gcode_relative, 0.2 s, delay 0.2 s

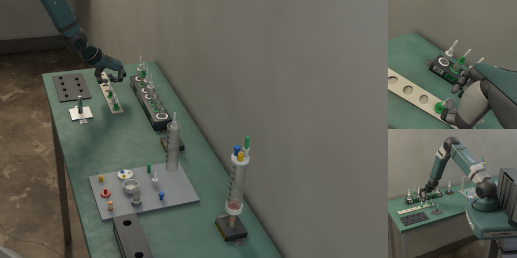R 405 -482 61, 16 6 -98, 35 -94 0, 7, tips 17 31 106, 18 63 108, 6 43 74. Base. Camera -1209 -820 980, 83 2 -56, 6 -100 6

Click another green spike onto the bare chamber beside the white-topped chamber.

G91 G1 X-0.2 Y-0.7 Z-12.6 A-0.1 B0.1 C-0.1 S6.9
